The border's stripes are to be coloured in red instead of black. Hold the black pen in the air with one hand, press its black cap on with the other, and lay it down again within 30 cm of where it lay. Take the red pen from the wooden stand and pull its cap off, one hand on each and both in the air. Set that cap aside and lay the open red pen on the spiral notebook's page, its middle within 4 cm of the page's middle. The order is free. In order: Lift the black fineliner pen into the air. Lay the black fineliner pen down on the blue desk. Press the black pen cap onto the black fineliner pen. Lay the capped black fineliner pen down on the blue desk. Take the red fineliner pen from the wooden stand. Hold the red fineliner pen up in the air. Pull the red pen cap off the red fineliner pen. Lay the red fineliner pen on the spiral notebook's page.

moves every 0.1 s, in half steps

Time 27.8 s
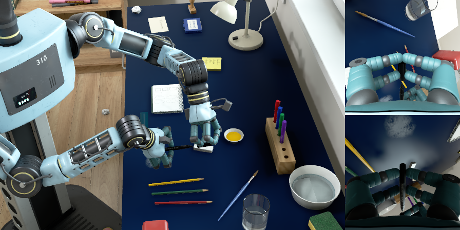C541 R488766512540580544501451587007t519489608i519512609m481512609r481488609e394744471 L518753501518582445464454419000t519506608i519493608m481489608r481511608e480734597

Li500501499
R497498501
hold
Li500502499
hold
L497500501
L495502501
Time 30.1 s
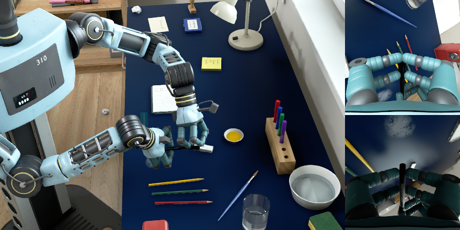C541 R488766512540580544501451587006t519489609i519511608m481511609r481488609e394744471 L509756503518582445464454419000t519506608i519493609m481489608r481511608e477734603

Rt500512490i500481483m500482483r500519483
Rt500514488i500479479m500480479r500521479
Rt500513489i500480480m500480480
Rm500481481r500520481
Ri500481482
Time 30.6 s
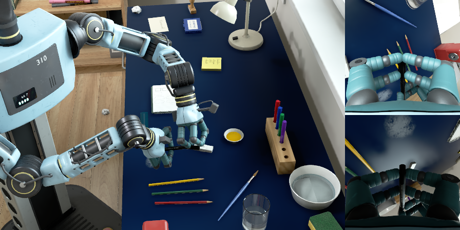C541 R488766512540580544501451587003t519491607i519510607m481509607r481490608e394744471 L509756503518582446464454419000t519506608i519493609m481489608r481511608e477734603

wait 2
L491504499
L487508499
L481510500
L480510502
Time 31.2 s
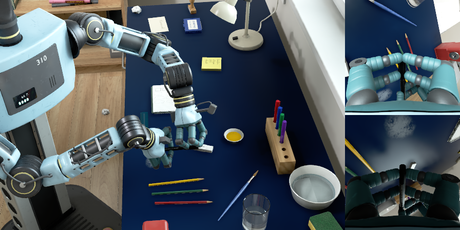C541 R488766512540580544501451587003t519491607i519510607m481509607r481490608e394744471 L508757503518582446464454419000t519506608i519493609m481489608r481511607e477734603

L479508504
Rt500512491r500520480 L479508504
L477508503t500498499i500503498m500501499r500498499
L476508502m500502499r500497499
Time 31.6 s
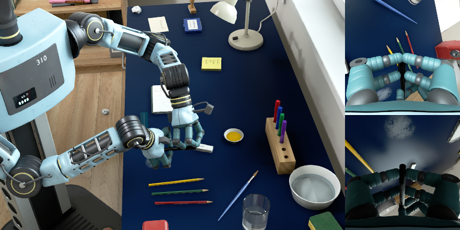C541 R487766512540580545502451587003t519491607i519510607m481509607r481490608e394745471 L506758504519582445464454419000t519506608i519494608m481489608r481511607e476734605

L473510503
Rt500513489 L472510504
L475510504
hold
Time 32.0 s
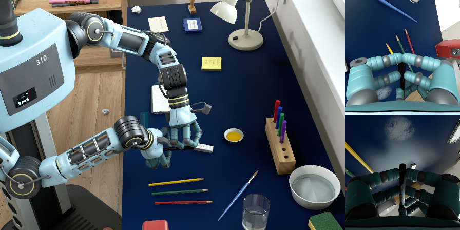C541 R487767512541580544502451587003t519491607i519510607m481509607r481490608e393746471 L504758504519582445464454419000t519506608i519494608m481489608r481510607e476734605

L487506499
L497502498
L508498495
L513496494
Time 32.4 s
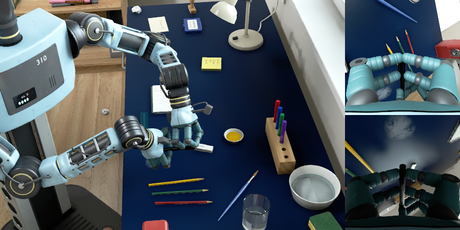C541 R487766512541580544502451587003t519491607i519510607m481509607r481490608e393745471 L505758504518582446464454419000t519506608i519494608m481489608r481510607e476734605

L510496494
hold
L501498498
hold
hold
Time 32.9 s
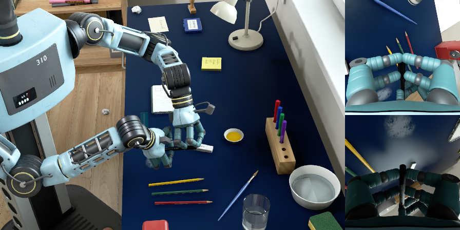C541 R488766512540580545502451587003t519491607i519510607m481509607r481490608e394744471 L506758503518582446464454419000t519506608i519494608m481489608r481510607e477734604

Rt500507495i500489492m500489491r500512491
Rt500501500i500501500m500499500r500499500
Rt500498500i500502500m500502500r500498500
Rt500496500i500504500m500504500r500496500
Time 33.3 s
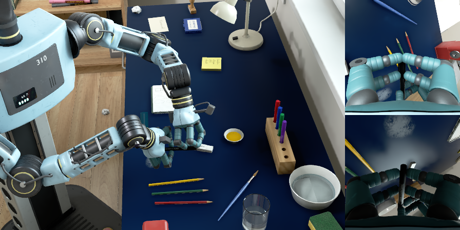C541 R488766512540580545501451587007t519489607i519513608m481511608r481486609e394744471 L507758503518582446464454419000t519506608i519494608m481489608r481510607e477734604

Rt500491500i500507500m500509499r500493499 Lt500498499
Rt500490501i500509500m500510500r500492499
Rt500493501i500506501m500507501r500494500 Li500503498m500503499
Rt500498501r500498500
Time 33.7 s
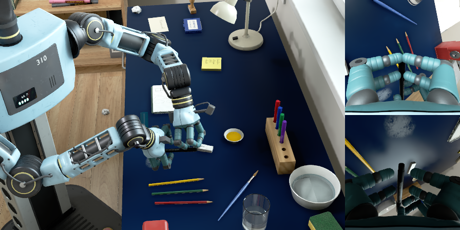C541 R488766512540580544501451587024t519480608i519520608m481520608r481479609e394744471 L507758503518582445464454419000t519506608i519494608m481491607r481509607e477734604

R497498498t500500501
R495494497 Lt500497498i500504497m500502498r500498499
R491484492 Li500505497m500502499r500498499
R485472486 Lt500496498i500506497m500502499r500497499
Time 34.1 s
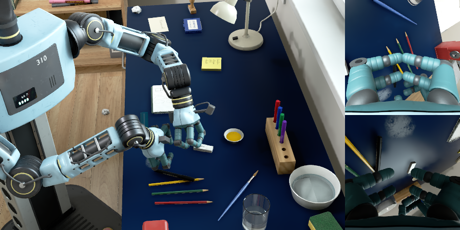C541 R487765511540580544501451587025t519480609i519521609m481520609r481480609e394744471 L507758503518582445464454419000t519506608i519494608m481493606r481507606e477734604

R478460478 L501500503i500506496m500502499
R474454473 L503500506m500502499r500498499
R475456476 L514504520504500500500i500505497m500501500r500500501
R479464481 L526510539509502501500t500499499i500502499m500498501r500502501
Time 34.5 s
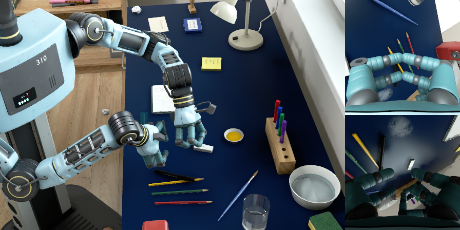C541 R484758507541580544501451587025t519480609i519521609m481520609r481480609e393744468 L508758505518582446464455419000t519505609i519494609m481493607r481507607e477734605

R487476487 L543516560515504502500e501478526
L557520580521506503500i500501499m500499501r500501501
L569524596523508504500t500499499
R496496500 L574526604526508504500
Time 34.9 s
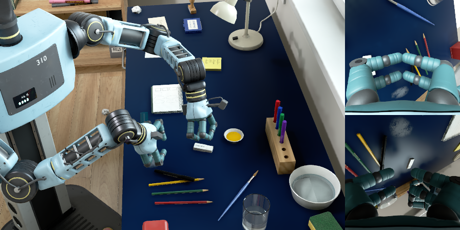C541 R483756506541580544501451587025t519480609i519521609m481520609r481480609e393744467 L517762517515588454462463416000t519506609i519493609m481492608r481508608e477729609

L579526607526508504500
L578528608527508505500
L579528609527508505500t500499499
L579528609527510505500
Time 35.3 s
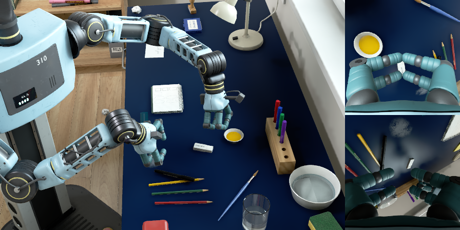C541 R483756506541580544501451587025t519480609i519521609m481520609r481480609e393744467 L530767535510594467458474413000t519506609i519493609m481492608r481508608e478723614

L579528609527510505500e512490491
L578528608526510506500
L578528608526508506500
L578528608526508506500
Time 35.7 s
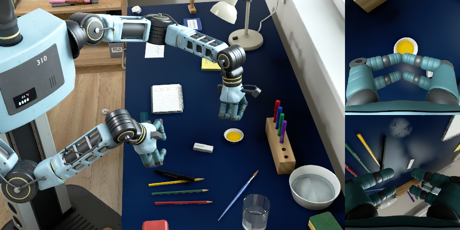C541 R483756506541580544501451587025t519480609i519521609m481520609r481480609e393744467 L543772552505598479454484412000t519506609i519493609m481492608r481508608e480721612

L579528607527508505500
L577528606527510505500
L572530598525510505500
L564534589523508504500
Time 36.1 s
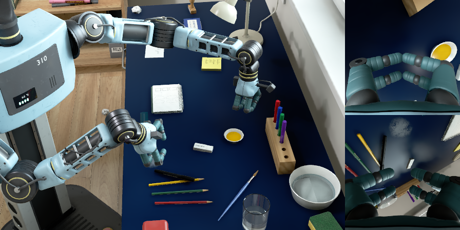C541 R483756506541580544501451587025t519480609i519521609m481520609r481480609e393744467 L554776567501600491451492413000t519506609i519493609m481492608r481508608e484721606

L548540568519506504500
L533546547515504502500t500500499
L517548526i500501499
L507546511
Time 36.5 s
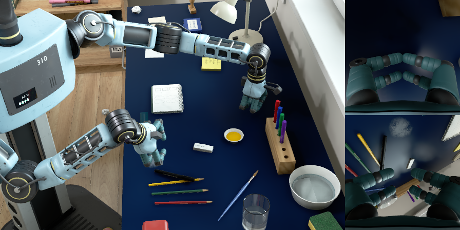C541 R483756506541580544501451587025t519480609i519521609m481520609r481480609e393744467 L561784577499600499449498414000t519507608i519493609m481492608r481508608e487721597

L502538504
L498526499i500501499
L497514501t500499500
hold
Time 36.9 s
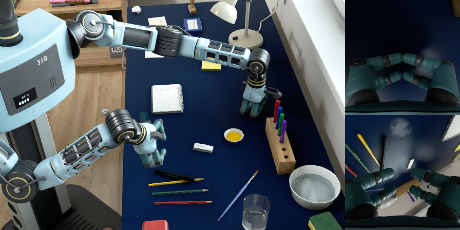C541 R483756506540580544501451587025t519480609i519521609m481520609r481480609e393744467 L561789577499600500449499414000t519507608i519493608m481492608r481508608e488722595

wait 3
Lt500500499i500500499m500499500r500501500
Lt500507501i500493501m500494501r500506501
Lt500514501i500486501m500488502r500512502
Lt500515501i500485501m500488501r500513501
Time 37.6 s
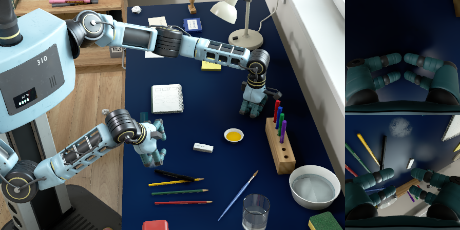C541 R483756506540580544501451587025t519480609i519521609m481520609r481480609e393744467 L561789577499600500449499414008t519512609i519488609m481487609r481513609e487723595

Lt500513500i500486500
Lt500509500i500490500m500495500
Li500493500
Lt500502500
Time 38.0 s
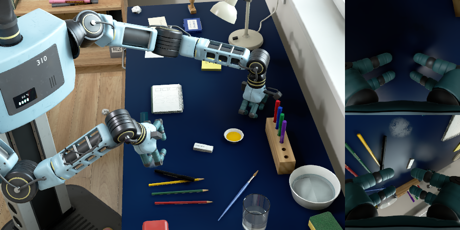C541 R483756506541580544501451587025t519480609i519521609m481520609r481480609e393744467 L561789577499600500449499414033t519525609i519476609m481479609r481522609e487723595

R498500499501500498500 L497496498t500499499i500501499m500501499r500498499
R498500499500500496500 L497492498t500496499i500505498m500504498r500495498
R500500496500498493500 L497478498t500495498i500508497m500507497r500493497
R504500493497496485500 L498460499m500506497r500494497
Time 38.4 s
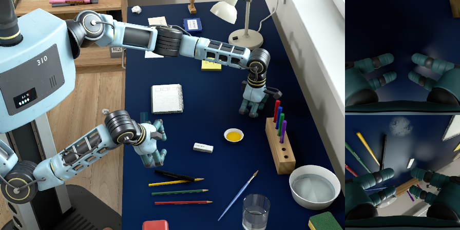C541 R483756506542579545500451587025t519480609i519521609m481520609r481480609e392745466 L561787577499600500449499414024t519521608i519480607m481483607r481517607e487722595

R506502490497494477500 L499438495498500496500t500500501i500499502m500496502r500504502
R510504487495490469500 L503420488496500491500
R512506484494488464500 L508408470493498484500
R515504483493488461500 L516400454488498477500m500497501r500503501e497486521
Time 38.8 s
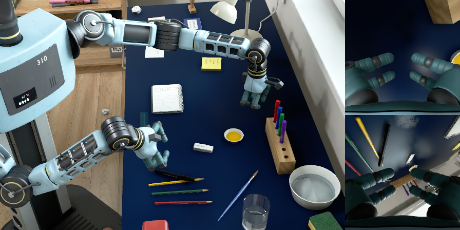C541 R485757504552573545487454588025t519480609i519521609m481520609r481480609e389747465 L563775574505600498449500414027t519521609i519479609m481479609r481521609e487719599

R516506481491488460500 L522398439482496471500r500501500
R517506480490490457500 L527398427479496464500
R516506481490490457500 L530400422478494462500
R516506481489492459500 L532402419477494461500
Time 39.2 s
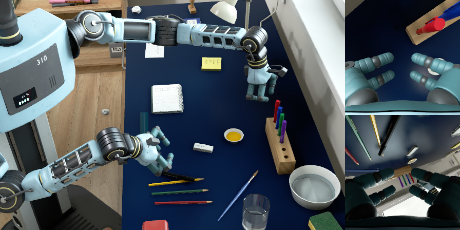C541 R489757501564562545472464589025t519480609i519521609m481520609r481480609e383750463 L568760563523597488451501413027t519522609i519478609m481478609r481522609e486718602

R513506482490494462500 L530408422477496463500
R512506484490494466500 L526420432480496467500
R509502489493496473500 L520436447484498472500
R505502491495496481500 L512456463488498481500
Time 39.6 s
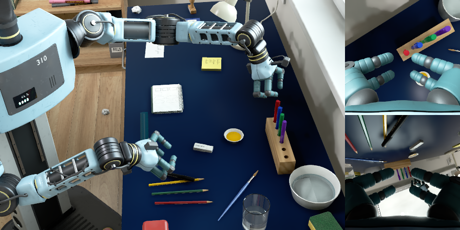C541 R491758499573552545464474589025t519480609i519521609m481520609r481480609e379752462 L572748552540589479453500412027t519522609i519478609m481478609r481522609e487717602

R502500497497498489500 L506472478493500489500
hold
hold
hold
L497498501
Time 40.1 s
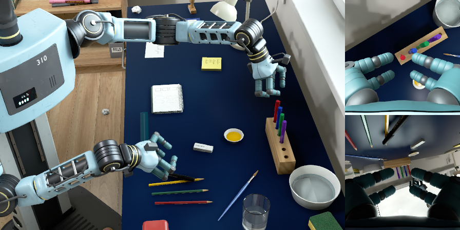C541 R492758498574550545463476589025t519480609i519521609m481520609r481480609e378752462 L573745550542588477453500412027t519522609i519478609m481478609r481522609e487717602

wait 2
R498498499
L496498500t500499500i500501500m500501500r500499500
R497498498 L492500498i500503499m500503499r500497499
R492496498 L482502494502500501500t500498500i500503500m500503500r500497500
R487492495 L465508484502498504500i500503499m500503499r500497499
R480488491 L445514475503498506500t500500501i500500501m500500501r500500501
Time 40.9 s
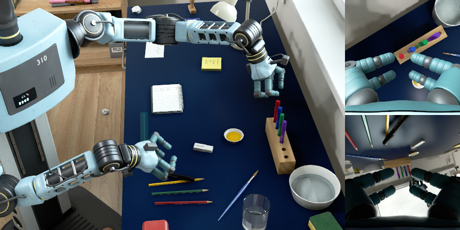C541 R491758498574550545463476589025t519480609i519521609m481520609r481480609e378752462 L572746549542588478453500412023t519520609i519481609m481480609r481519609e487717603

R474482485 L420522462504498509500t500498499i500502499m500503499r500497499
R469480482 L402528454505498512500t500499500i500500501m500500501r500500501e486516515
R466476480 L387534447508498514500e487520511
R464476479 L380538443507498516500r500501500
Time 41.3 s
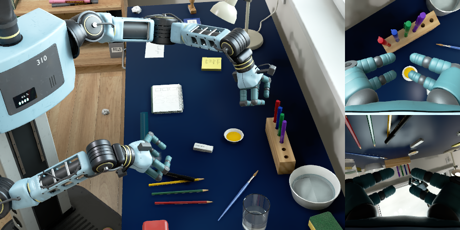C541 R487755496574550544463476590025t519480609i519521609m481520609r481480609e375753459 L558750543538591481455500411021t519519609i519481609m481481609r481519609e484718606

R463476480 L378538442509498517500
R464476479 L377538441507496516500
R463474480e477502489 L377538441507496516500
R462474478 L376538443506496517500
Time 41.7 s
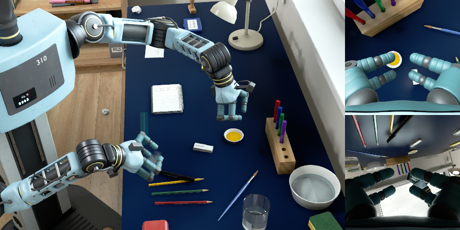C541 R482751492574550544463476590025t519480609i519521609m481520609r481480609e371753456 L539756534531594485456500410022t519519609i519481609m481481609r481519609e483722606

R461474479 L377538441506498517500
R462476478 L378538442508498518500e496546460
R463476480 L378538440509498517500
R464478479 L377538441509498517500
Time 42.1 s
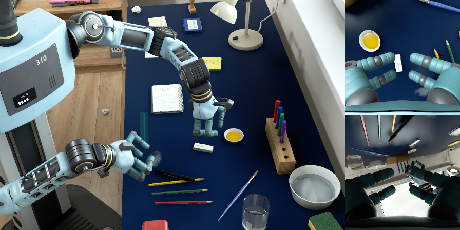C541 R476748489574550544463476590025t519480609i519521609m481520609r481480609e367753454 L520763525523597489458500409022t519519609i519481609m481481609r481519609e483728601

R468478483 L377536441507498516500
R471482485 L378536442507496516500e500530449
R478486490 L380536443507496516500e505518447
R486490492 L385536444507498516500e506512446
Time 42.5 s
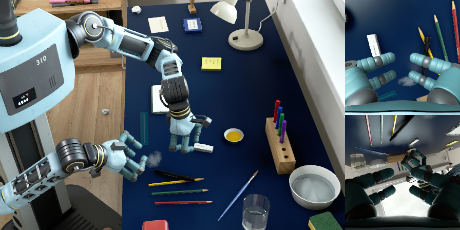C541 R471745486574550544463476590025t519480609i519521609m481520609r481480609e364753452 L501769516515599494459500409022t519519609i519481609m481481609r481519609e482733593

L397532451505498515500e505512447
L410526459505498512500e506506455
L436518471504498509500e506504466
L457512482e503502476
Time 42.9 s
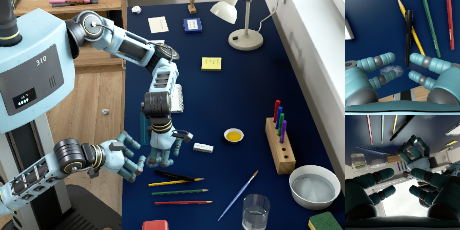C541 R471744486574550545463476589025t519480609i519521609m481520609r481480609e363753451 L487774509508600497460501408022t519519609i519481609m481481609r481519609e483735585

hold
L489502496
hold
hold
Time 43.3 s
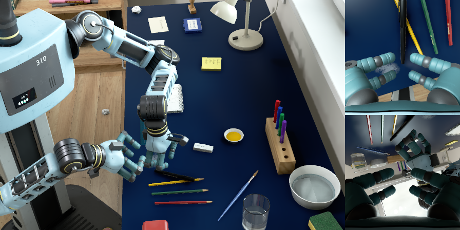C541 R471744486574550545463476589025t519480609i519521609m481520609r481480609e363753451 L484775507507600497461500408022t519519609i519481609m481481609r481519609e483735584

hold
L500504500
L500512500
L500530500
L500548500
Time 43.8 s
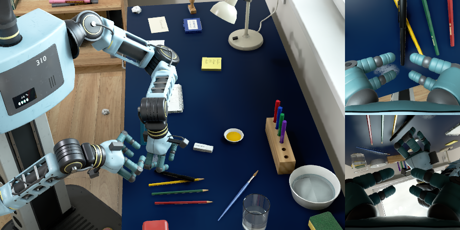C541 R471744486574550545463476589025t519480609i519521609m481520609r481480609e363753451 L484777507507600498461500408022t519519609i519481609m481481609r481519609e483735584

L501560498
L501562498
L500552500
L500536500
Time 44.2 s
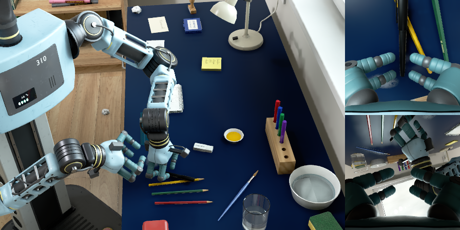C541 R471744486574550545463476589025t519480609i519521609m481520609r481480609e363753451 L485787507507600498461500408022t519519609i519481609m481481609r481519609e481737584

hold
hold
L497502501
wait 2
Lt500495500i500505500m500505500r500495500
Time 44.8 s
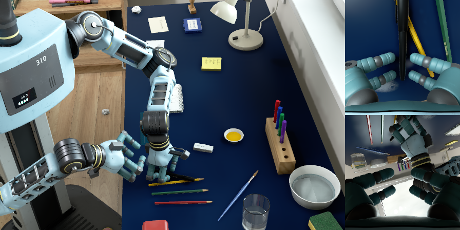C541 R471744486574550545463476589025t519480609i519521609m481520609r481480609e363753451 L485788507507600497461500408022t519519609i519481609m481481609r481519609e481738585

hold
Lt500495500i500505499m500505500
Lt500495500i500505499m500505500r500495500
Lt500495500i500505499m500505500r500495500
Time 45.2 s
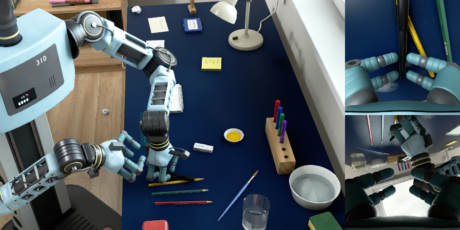C541 R471744486574550545463476589025t519480609i519521609m481520609r481480609e363753451 L484788507507600497461500408011t519513609i519486609m481486609r481514609e481738585

Lt500495500i500505500m500505500
Lt500501500i500499500m500500501
Lt500499498i500502498m500502498r500498498
Lt500497497i500505496m500504496r500496496
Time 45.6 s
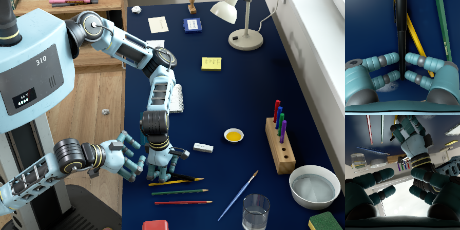C541 R471744486574550545463476589025t519480609i519521609m481520609r481480609e363753451 L484788507507600497461500408008t519512609i519487609m481489609r481512609e481738585

Lr500496497
Lm500504497
Lt500498499i500504498
hold
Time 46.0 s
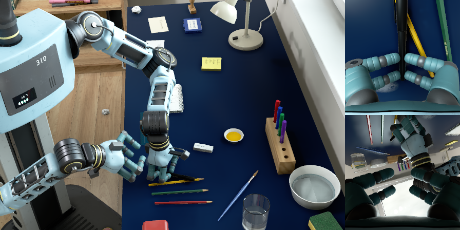C541 R471744486574550545463476589025t519480609i519521609m481520609r481480609e363753451 L485788507507600497461500408005t519510608i519489608m481489608r481511608e481738585

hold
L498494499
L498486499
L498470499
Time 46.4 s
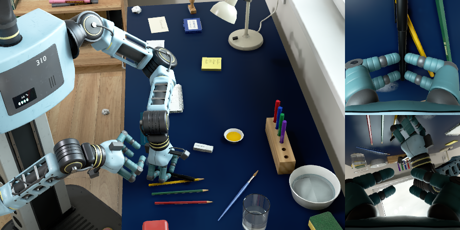C541 R471744486574550545463476589025t519480609i519521609m481520609r481480609e363753451 L485788507507600497461500408006t519511608i519489608m481489608r481511608e481738585

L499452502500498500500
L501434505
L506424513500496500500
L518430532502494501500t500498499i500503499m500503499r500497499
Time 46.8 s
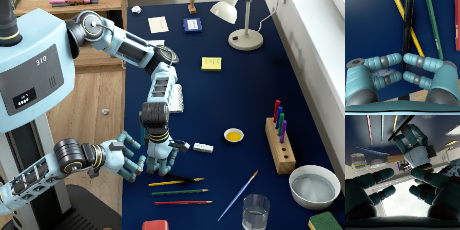C541 R471744486574550545463476589025t519480609i519521609m481520609r481480609e363753451 L485781507507600497461500408001t519509608i519491607m481492606r481509607e483735585

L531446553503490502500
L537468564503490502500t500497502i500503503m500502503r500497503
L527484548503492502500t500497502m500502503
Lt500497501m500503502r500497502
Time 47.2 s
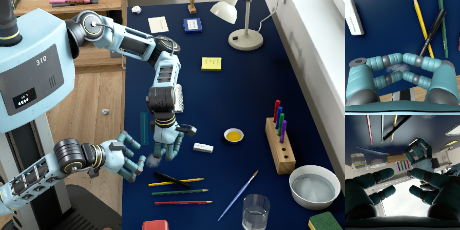C541 R471744486574550545463476589025t519480609i519521609m481520609r481480609e363753451 L489773515506600498466501406000t519507608i519494608m481493608r481507608e484730592

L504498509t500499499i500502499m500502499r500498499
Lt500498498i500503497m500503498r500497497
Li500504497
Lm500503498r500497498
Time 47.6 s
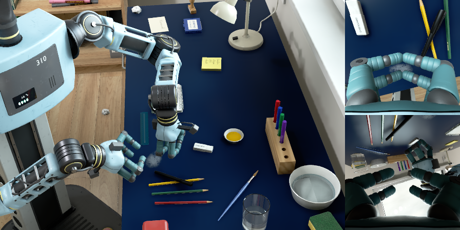C541 R471744486574550545463476589025t519480609i519521609m481520609r481480609e363753451 L491772517506600499467501406000t519507609i519494609m481494609r481506609e484730592

L498498499498500499500t500499499i500501499m500501499r500499499
L499500495498502496500t500505500i500495500m500495500r500505500
L504502486495504492500t500511500i500488500m500488500r500511500
L508504475490506485500t500512500i500488500m500488500r500512500
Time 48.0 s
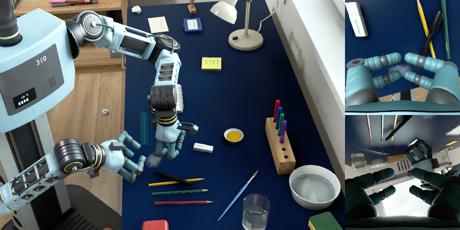C541 R471744486574550545463476589025t519480609i519521609m481520609r481480609e363753451 L491773516508600498466501406009t519513609i519488609m481488609r481512609e484730592

L514506460485510477500t500508500
L519508448480512472500i500495500
L522510439475516467500
L522512434475516464500
